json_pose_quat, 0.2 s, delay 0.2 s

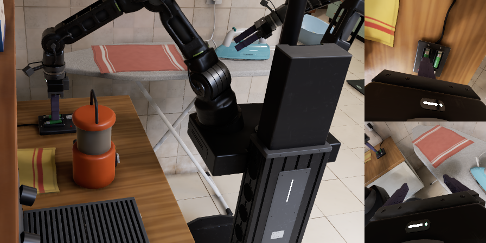R 435 -70 194, 23 72 -66, 92 -37 -9, 110. L 189 676 54, 0 2 -100, 100 0 0, 0. Camera -1152 745 835, 80 -31 -51, -30 -95 10
{"right": {"position": [0.435, -0.070, 0.194], "rotation": [0.265, -0.766, -0.492, -0.318], "gripper": 0.110}, "left": {"position": [0.189, 0.676, 0.054], "rotation": [0.005, -0.707, -0.707, -0.006], "gripper": 0.000}}

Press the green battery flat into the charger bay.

{"right": {"rotation": [0.265, -0.765, -0.492, -0.319]}, "left": {"position": [0.189, 0.676, 0.042]}}
